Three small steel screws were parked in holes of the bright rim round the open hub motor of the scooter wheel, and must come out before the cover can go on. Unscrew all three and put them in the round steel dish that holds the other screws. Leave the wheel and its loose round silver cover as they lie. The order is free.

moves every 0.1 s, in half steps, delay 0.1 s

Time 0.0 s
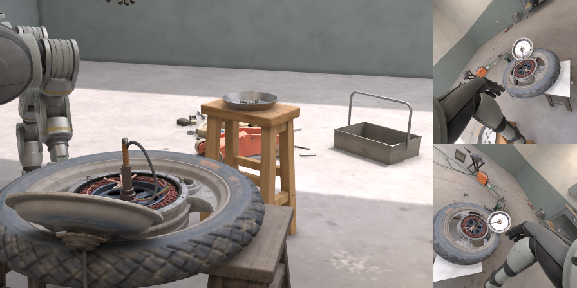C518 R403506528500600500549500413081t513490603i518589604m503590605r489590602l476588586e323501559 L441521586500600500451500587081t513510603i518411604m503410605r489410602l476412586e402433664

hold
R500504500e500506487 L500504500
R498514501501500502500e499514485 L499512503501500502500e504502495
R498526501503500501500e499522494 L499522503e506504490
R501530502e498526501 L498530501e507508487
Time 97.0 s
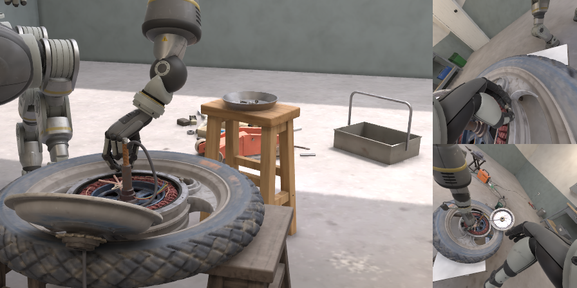C518 R403517528500600500549500413081t513490603i518589604m503590605r489590602l476588586e322510558 L454596509500600500591500542013t512473604i520448605m505448605r492467555l482468550e474484554

hold
Lt500499500i500501500m500503500
Lt500496500i500504500m500505500
Lm500505500
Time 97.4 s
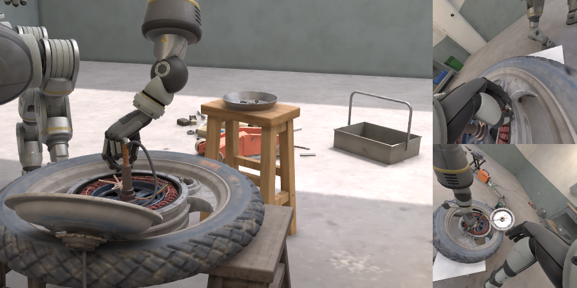C518 R403517528500600500549500413081t513490603i518589604m503590605r489590602l476588586e322510558 L454596509500600500592500540012t512473604i520448605m505449605r492467555l482468550e474484552

Lt500496500i500504500m500505500
Lt500497500i500504500m500505500
Lt500497500i500504500m500505500
Lt500496500i500499500
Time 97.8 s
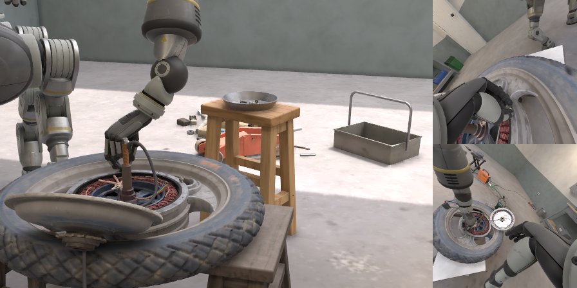C518 R403517528500600500549500413081t513490603i518589604m503590605r489590602l476588586e322510558 L454596509500600500592500540003t512469604i521452605m506455606r492467555l482468550e473484552

Lt500499500i499501500m500502499
Lt501496498i499503499m499503498r500500499l500499499
Lt501495498i499505499r500500497l500500498
L500500500500484500500t501494498
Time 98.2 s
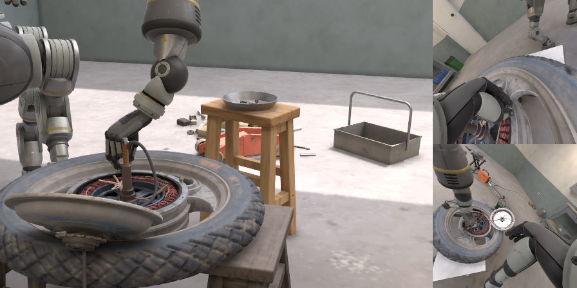C518 R403517528500600500549500413081t513490603i518589604m503590605r489590602l476588586e322510558 L454596509500600500592500540000t513467604i520453606m505457605r492467555l482467549e473484552

L498500501500444500500m500503499l501500498
L498498501500410500500r500500498l501499498
L496498500498396501500t500496499m500501500
L496498500498396501500t501495499r500499498l500499498
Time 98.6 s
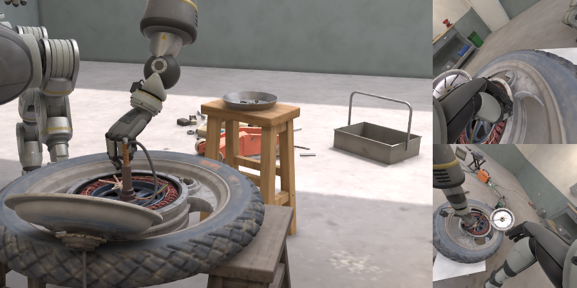C518 R403517528500600500549500413081t513490603i518589604m503590605r489590602l476588586e322510558 L454596509500600500562500578000t513467604i520454605m505460604r492467552l483467547e476484561

L497498499500400500500t501493498i499503499m500501499
L497498499500404500500r500499498e444556592
L497498499499400498500t501491497i499503499m500502499l500500498
L500500500499396498500i500503499r500499498e417560552
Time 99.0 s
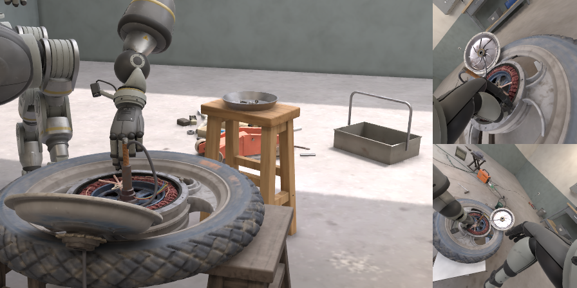C518 R403517528500600500549500413081t513490603i518589604m503590605r489590602l476588586e322510558 L454596509499600500491499600000t513463603i519457605m505460604r492466550l482466545e470493582

L501500502499394498500l500499498
L499500498499394498500m500502499r500499498e413552502
L496502500499394498500i499502499
L496500497501394497500
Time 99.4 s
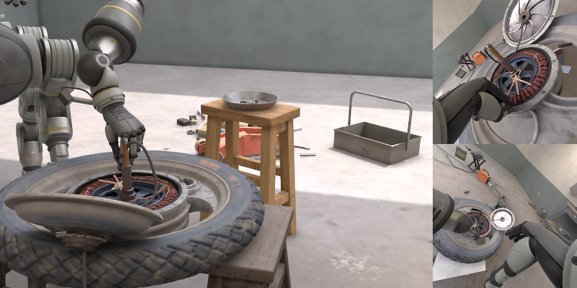C518 R403517528500600500549500413081t513490603i518589604m503590605r489590602l476588586e322510558 L454595509499600500422500563000t514462603i520457605m505460604r492465548l482465543e452505589

L497500499502396499500e416536447
L499502498500396500500
L498502496501394497500e441514418
L495500498502404499500
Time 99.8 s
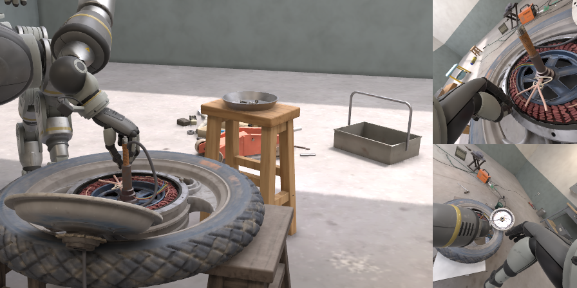C518 R403517528500600500549500413081t513490603i518589604m503590605r489590602l476588586e322510558 L454596509499600500401499488000t514462603i520456605m505460604r492464547l482465543e434513579

L497498495502444499500
hold
L499500498500498500500
hold
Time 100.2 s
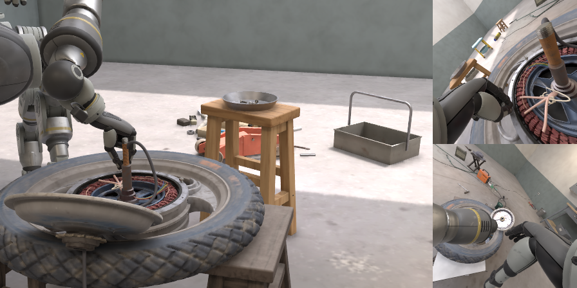C518 R403517528500600500549500413081t513490603i518589604m503590605r489590602l476588586e322510558 L453596509500600500411500455000t514462603i520456605m505460604r492464547l482465543e427514567

hold
L500498500
L500494500
L500492500
L500492500
L500494500
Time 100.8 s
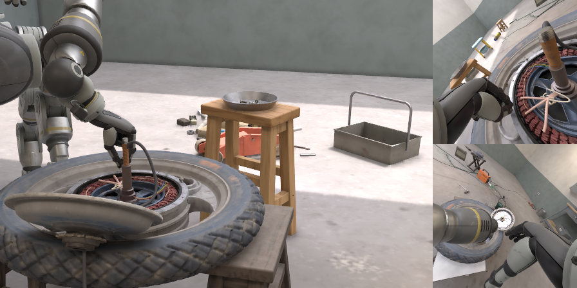C518 R403517528500600500549500413081t513490603i518589604m503590605r489590602l476588586e322510558 L453594508500600500411500455000t514462603i520456605m505460604r492464547l482465543e427514568

L500494500
L500492500
L500490500
L500490500
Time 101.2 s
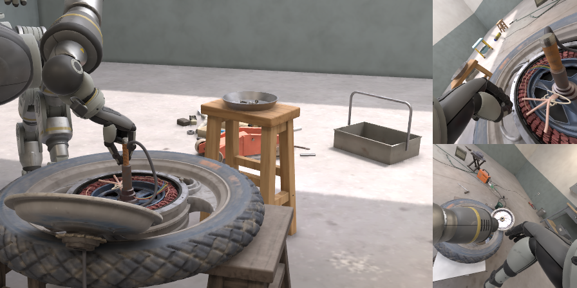C518 R403517528500600500549500413081t513490603i518589604m503590605r489590602l476588586e322510558 L453593508500600500411500455000t514462603i520456605m505460604r492464547l482465543e428514569

L500490500
L500490500
L500490500
hold
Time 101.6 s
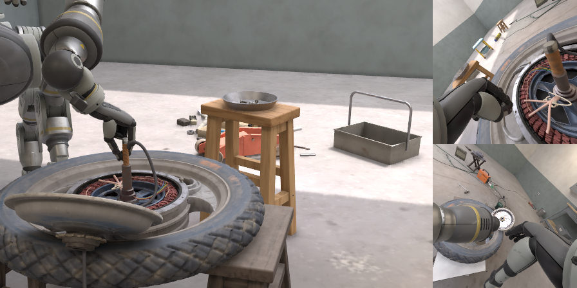C518 R403517528500600500549500413081t513490603i518589604m503590605r489590602l476588586e322510558 L453591508500600500411500455000t514462603i520456605m505460604r492464547l482465543e428514570

hold
L501498502
L505490506500504500500
L512482514500508500500
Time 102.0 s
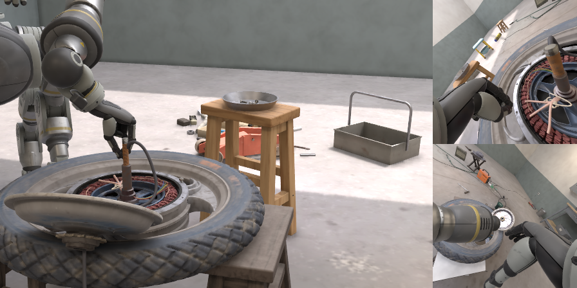C518 R403517528500600500549500413081t513490603i518589604m503590605r489590602l476588586e322510558 L453590509500600500411500455000t514462603i520456605m505460604r492464547l482465543e428514571

L517470523500510500500
L523460531500514500500e534492557
L533450541499520498500e546484571
L538444552500524500500e552478581
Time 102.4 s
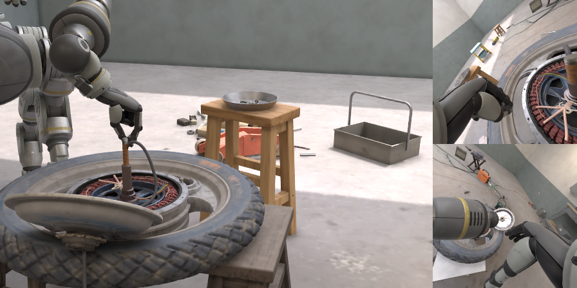C518 R403517528500600500549500413081t513490603i518589604m503590605r489590602l476588586e322510558 L457583513500600500407500462000t514462603i520456605m505460604r492464547l482465543e433513580

L546446562500526500500e555468588
L551456568500526500500e558458589
L556468572500526500500e557448588
L560482577500526500500e557438583
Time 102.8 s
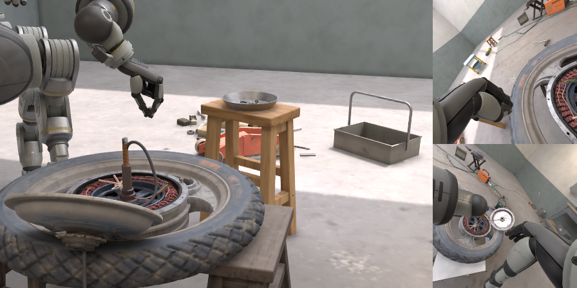C518 R403517528500600500549500413081t513490603i518589604m503590605r489590602l476588586e322510558 L467572527500600500402500481000t514462603i520456605m505460604r492464547l482465543e445506599

L561492579500526500500e556430577
L560498579500526500500e552426570
L560500579500526500500e550422562
L561500579500526500500e549418551
